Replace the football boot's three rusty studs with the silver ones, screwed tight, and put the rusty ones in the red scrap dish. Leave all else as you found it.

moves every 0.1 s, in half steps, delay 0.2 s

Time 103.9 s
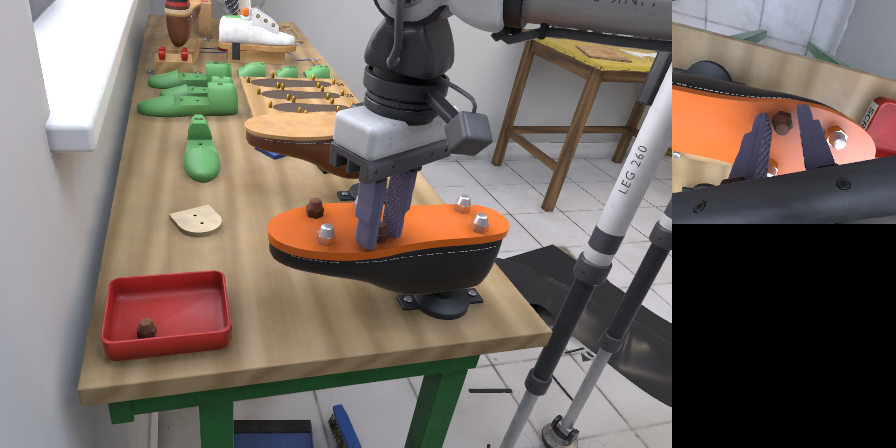C532 R518571357500600500426500433025e599510319

R500500500500546500500
R500500500500590500500e495534489
R500500500500616500500
R500502500500620500500
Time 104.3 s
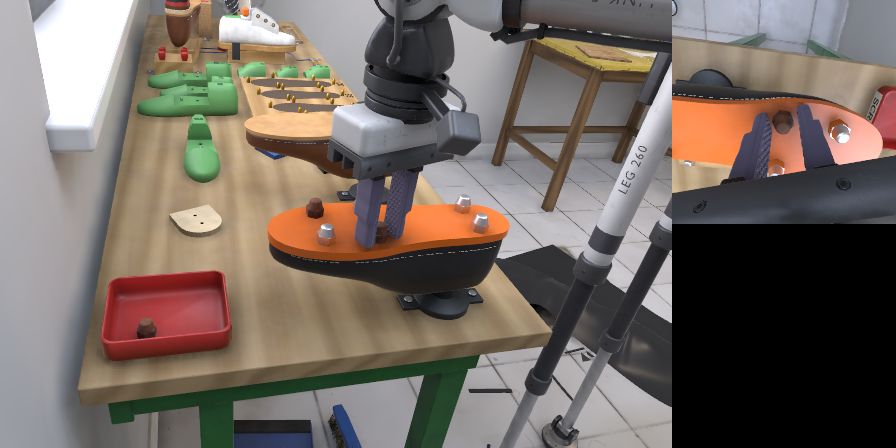C532 R518571358500600500414500449025e599511318

R500500500500620498500
R500500502500622498500
R500500500500622500500
R500500500500622500500
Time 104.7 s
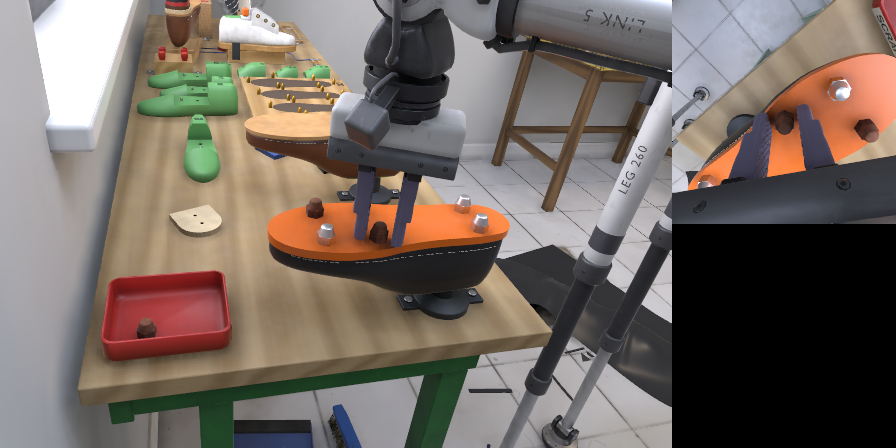C532 R518571358500600500404500529025e598518316

R500500500500620500500e493532495
R500500502500620500500
R500502500500620500500
R500500500500622500500
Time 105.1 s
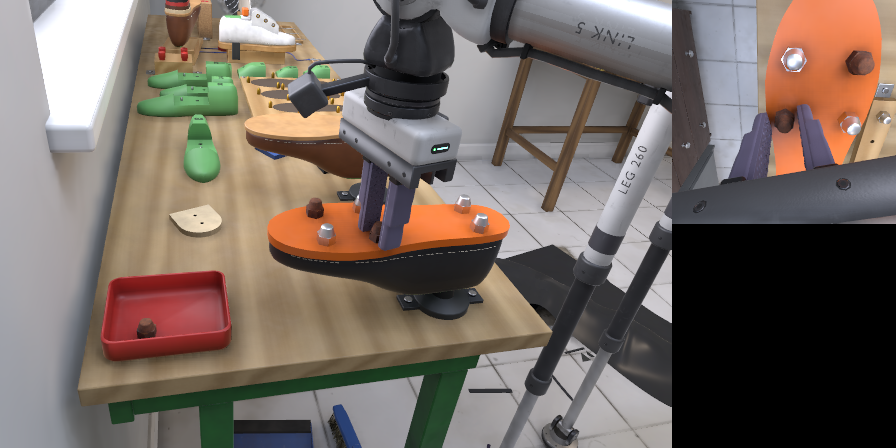C532 R518571358500600500457500590025e596523315

R500500500500622500500
R500500500500622500500e502496500
R500500500500622500500
R500500500500620500500
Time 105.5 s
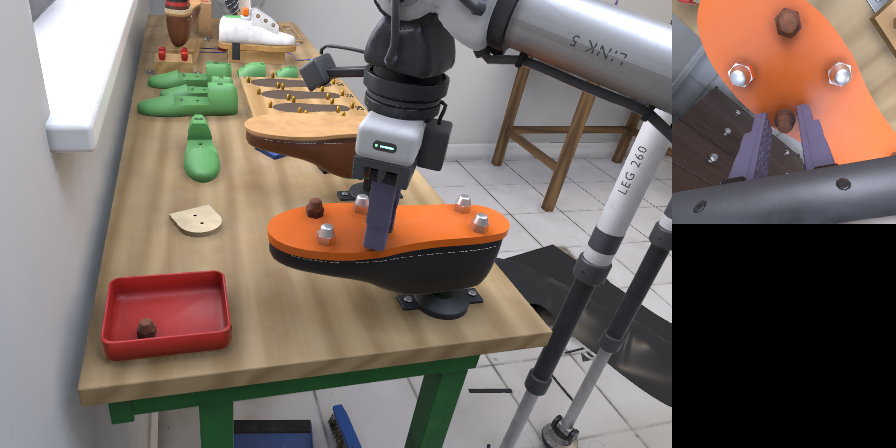C532 R518571358500600500538500592025e595529315

R500500500500620500500e494510501
R500500500500620498500e502486502
R500500500500622498500
R500500500500622500500
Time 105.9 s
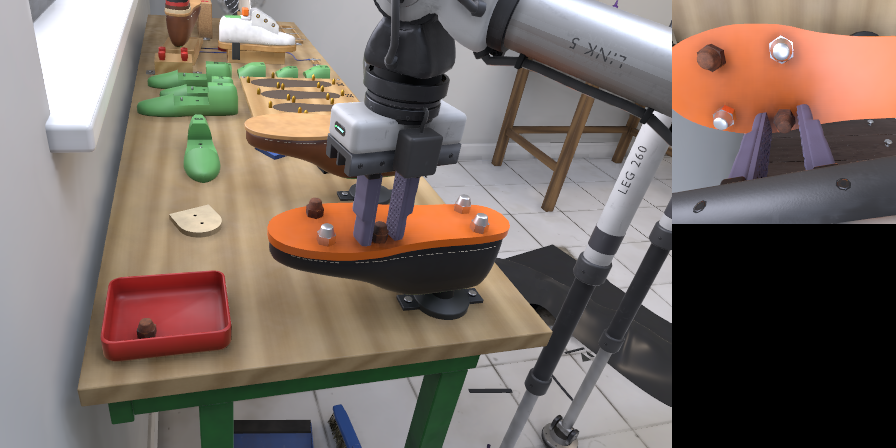C532 R518571358500600500594500534025e595529314

R500500500500622500500e500510498
R500500500500620500500e502486502
R500500500500620500500
R500500500500616500500
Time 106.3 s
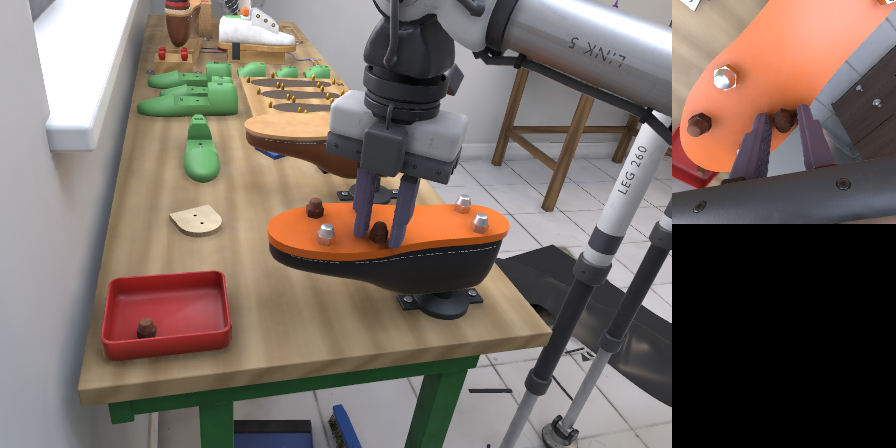C532 R518571358500600500588500453025e595529315

R500500500500596500500
R500500500500570500482
R500500500500542500500
R500500500500524500500
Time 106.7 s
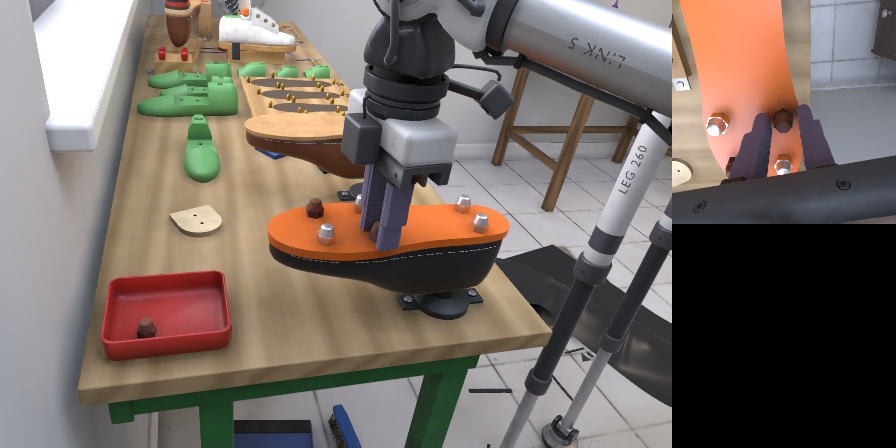C532 R518571358500600500535500406025e595529314

hold
hold
hold
hold
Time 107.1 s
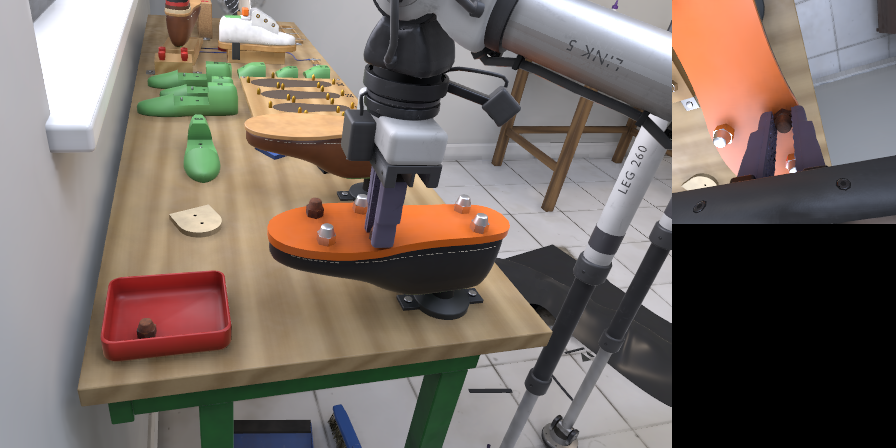C532 R518571358500600500520500402015e595530314

hold
R500500498500454500500e511456505
R500500498500408500500
R500500498498380500500
R500500498500378500500
R500500498500378500500
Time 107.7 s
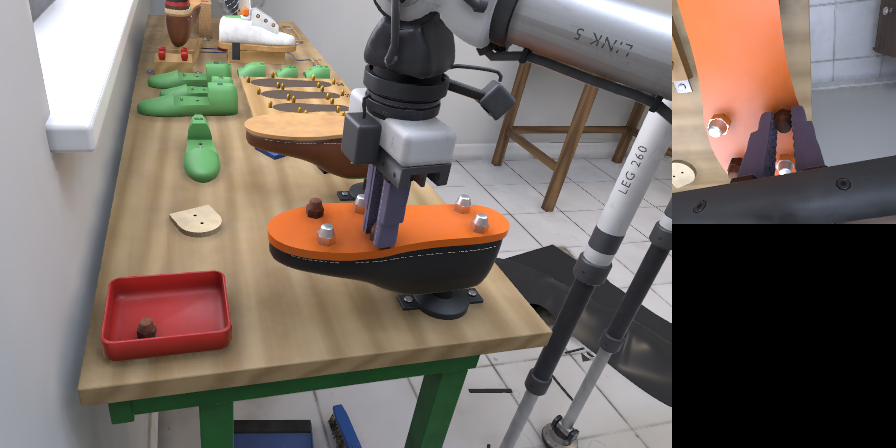C532 R518571358500600500547500412015e596524315

R500500498500378500500e504480503
R500500498498378500500
R500500498500380500500
R500500498500380500500
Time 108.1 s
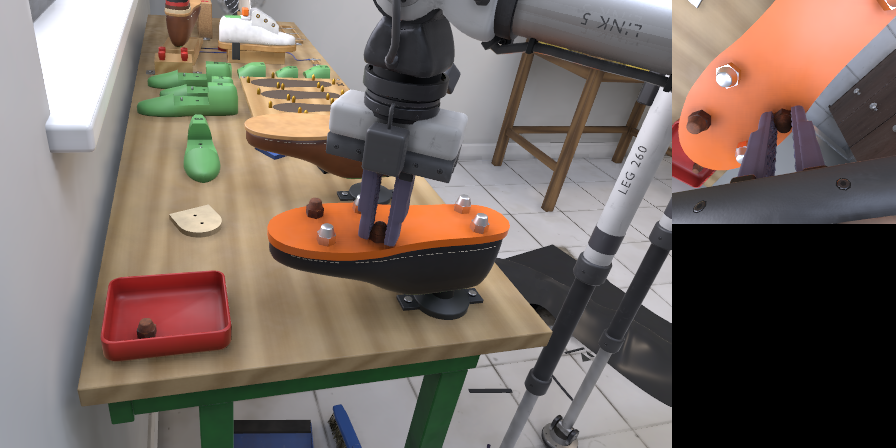C532 R518571358500600500597500476015e597519316

R500500498500378500500e505474507
R500500498498378500500e503482506
R500500498498378500500e500506498
R500500498500378500500
